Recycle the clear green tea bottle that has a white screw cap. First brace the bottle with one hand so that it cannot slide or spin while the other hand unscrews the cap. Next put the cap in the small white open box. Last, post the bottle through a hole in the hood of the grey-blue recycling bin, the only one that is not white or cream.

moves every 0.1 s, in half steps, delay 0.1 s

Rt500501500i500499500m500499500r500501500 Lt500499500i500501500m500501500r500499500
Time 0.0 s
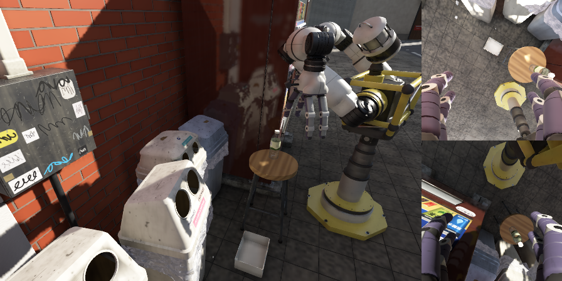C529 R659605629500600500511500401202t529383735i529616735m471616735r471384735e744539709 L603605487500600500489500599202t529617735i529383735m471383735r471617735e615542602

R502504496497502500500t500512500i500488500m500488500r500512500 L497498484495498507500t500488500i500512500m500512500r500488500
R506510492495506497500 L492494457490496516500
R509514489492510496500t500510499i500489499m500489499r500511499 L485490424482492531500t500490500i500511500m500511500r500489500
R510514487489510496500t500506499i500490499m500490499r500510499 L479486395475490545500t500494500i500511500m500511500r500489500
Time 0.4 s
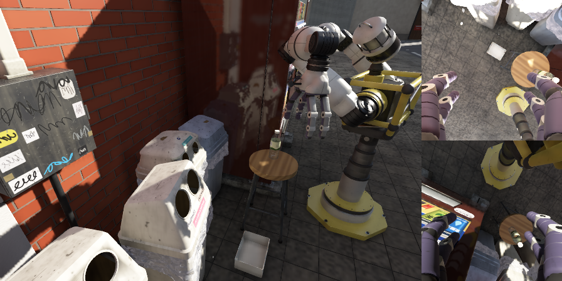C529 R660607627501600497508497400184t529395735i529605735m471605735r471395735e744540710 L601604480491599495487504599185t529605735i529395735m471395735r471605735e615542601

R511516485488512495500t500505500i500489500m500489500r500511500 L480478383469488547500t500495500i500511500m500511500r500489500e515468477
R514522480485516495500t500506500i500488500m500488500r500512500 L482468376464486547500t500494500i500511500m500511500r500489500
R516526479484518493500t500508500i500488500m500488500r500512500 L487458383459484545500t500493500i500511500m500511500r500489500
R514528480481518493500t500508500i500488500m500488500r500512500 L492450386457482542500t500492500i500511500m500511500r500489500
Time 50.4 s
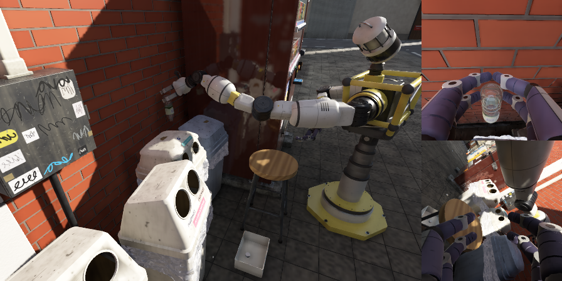C529 R647669596418504442470412537085t530444735i529555735m471555735r471445735e756656755 L412626659421548538544500590000t530514733i529488733m471461734r471540734e573618566

Lt500486494i500520491m500525493r500475493
Lt500492497i500513494m500519495r500482495
Lt500498499i500504498m500509498r500490498
Lt500503501i500497501m500502500r500497499
Lt500503501i500497501
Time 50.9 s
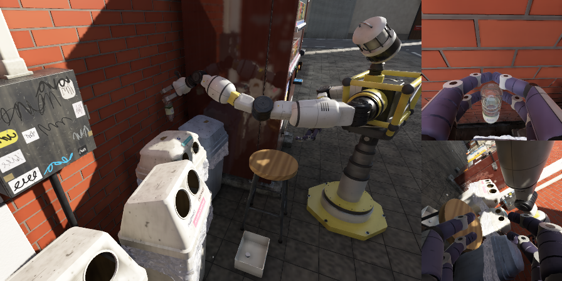C529 R647669596418504442470412537085t530444735i529555735m471555735r471445735e756656755 L412626659421548538544500590000t530511732i529490732m471462734r471538734e573618566

Lr500497499
Lt500496498i500506497m500510497r500490497
Lt500489495i500515493m500520494r500480494
Lt500486494i500520491m500525492r500475492
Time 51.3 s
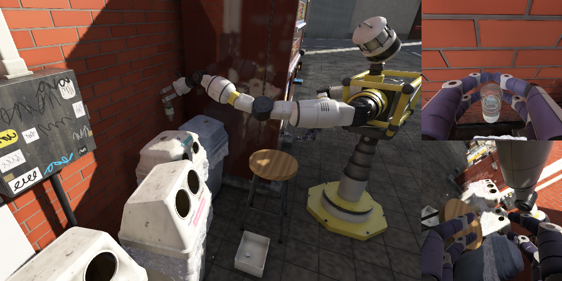C529 R647669596418504442470412537085t530444735i529555735m471555735r471445735e756656755 L412626659421548538544500590000t530512732i529490732m471461734r471539734e573618566

Lt500492497i500512495m500519495r500481495
Lt500498499i500503499m500509498r500490498
Lt500503501i500496502m500502500r500498500
Lt500503501
hold
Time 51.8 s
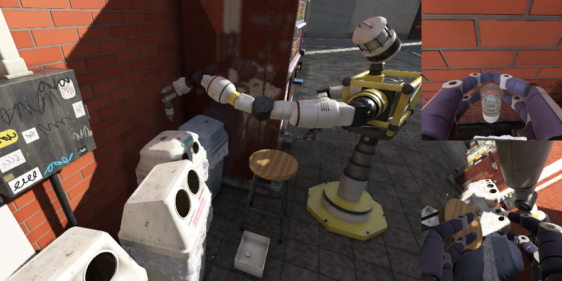C529 R647669596418504442470412537085t530444735i529555735m471555735r471445735e756656755 L412626659421548538544500590000t530513733i529489733m471461734r471539734e573618566

Lt500496498i500506497m500510497r500490497
Lt500489495i500516493m500520494r500480494
Lt500486494i500521490m500525492r500475492
Lt500491497i500513495m500519495r500481495
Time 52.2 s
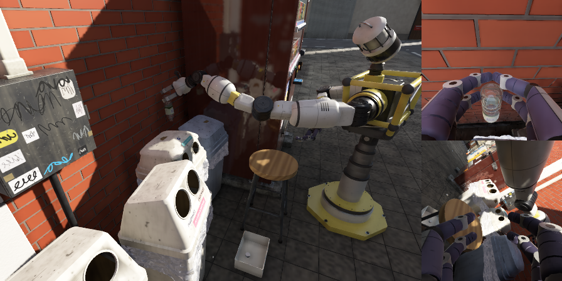C529 R647669596418504442470412537085t530444735i529555735m471555735r471445735e756656755 L412626659421548538544500590000t530511732i529491732m471462734r471538734e573618566

Lt500498500i500504499m500509498r500490498
Lt500503502i500497502m500502500r500498500
Lt500503501i500497501
hold
Lt500496498i500506497m500510497r500490497
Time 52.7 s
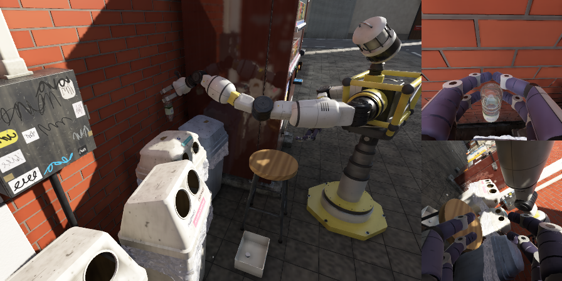C529 R647669596418504442470412537085t530444735i529555735m471555735r471445735e756656755 L412626659421548538544500590001t530514734i529488733m471461735r471540735e573618566

Lt500489495i500515493m500520494r500480494
Lt500486493i500520490m500525492r500475492
Lt500491496i500512494m500518495r500481495
Lt500498499i500503499m500509498r500490498
Lt500503502i500496502m500502500r500498500
Lt500503501
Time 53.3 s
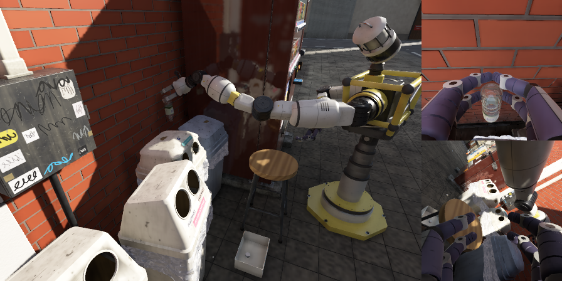C529 R647669596418504442470412537085t530444735i529555735m471555735r471445735e756656755 L412626659421548538544500590000t530512732i529490732m471462734r471538734e573618566

Lr500497499
Lt500496498i500506497m500510497r500490497
Lt500489495i500516493m500520494r500480494
Lt500485494i500520490m500525492r500475492
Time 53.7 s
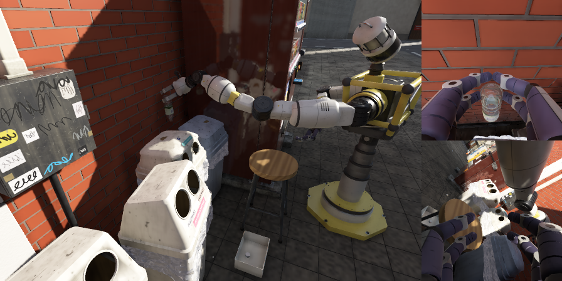C529 R647669596418504442470412537085t530444735i529555735m471555735r471445735e756656755 L412626659421548538544500590000t530512732i529490732m471461734r471539734e573618566

Lt500491497i500513495m500518495r500481495
Lt500498500i500504499m500509498r500490498
Lt500503501i500497501m500502500r500498500
Li500497501
Lt500502500
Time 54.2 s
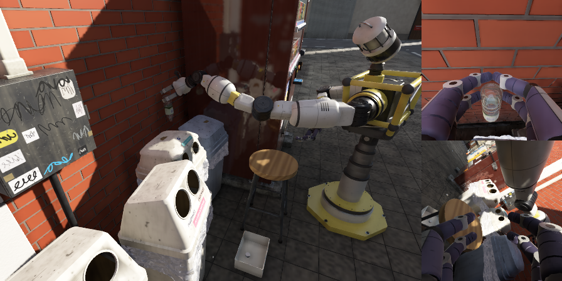C529 R647669596418504442470412537085t530444735i529555735m471555735r471445735e756656755 L412626659421548538544500590000t530513733i529489733m471461735r471539734e573618566

Lt500496498i500506497m500510497r500490497
Lt500489495i500515493m500520494r500480494
Lt500486494i500520491m500525492r500475492
Lt500492497i500513495m500519495r500481495
Lt500498499i500504499m500509498r500490498
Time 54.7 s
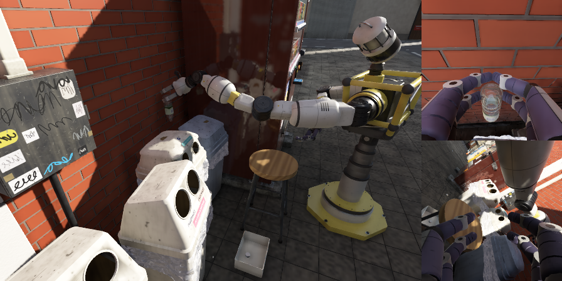C529 R647669596418504442470412537085t530444735i529555735m471555735r471445735e756656755 L412626659421548538544500590000t530511732i529491732m471462734r471538734e573618566

Lt500503501i500497501m500502500r500498500
Lt500503501i500497501
Lr500497499
Lt500496498i500505498m500510497r500490497
Lt500489495i500515493m500520494r500480494
Lt500485494i500520491m500525492r500475493
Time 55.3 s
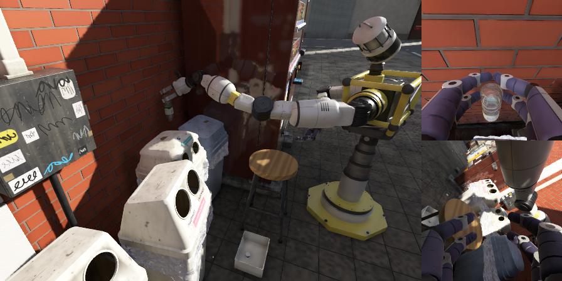C529 R647669596418504442470412537085t530444735i529555735m471555735r471445735e756656755 L412626659421548538544500590000t530513733i529489733m471461735r471539734e573618566

Lt500491497i500513495m500518495r500481495
Lt500498500i500504499m500509498r500490498
Lt500503501i500497501m500502500r500498500
Lt500503501
Lm500503499
